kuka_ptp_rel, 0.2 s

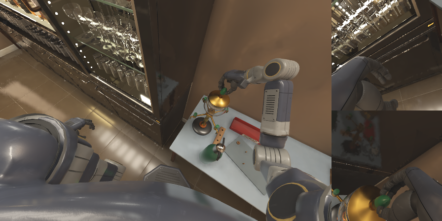R joints 34 43 -35 91 46 -91 -24, 546 -189 461, 0 0 -100, 77 64 0, 18, tips 16 27 125, 24 60 125, 6 59 125, -10 43 56, -22 42 51. L joints 90 7 -8 103 40 -107 -79, 233 461 325, 0 0 -100, -98 20 0, 41, tips 15 -19 124, 24 -75 126, 6 -74 126, -10 -40 66, -21 -39 59. Torso joints 832. Base. Head 12 60. Camera 99 14 936, 49 10 -86, 21 -98 0

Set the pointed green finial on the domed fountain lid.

R: PTP_REL {A1 0.06, A2 -0.48, A3 -0.12, A4 -0.17, A5 -0.24, A6 0.47, A7 -0.37}
R: GRIP(3.0)
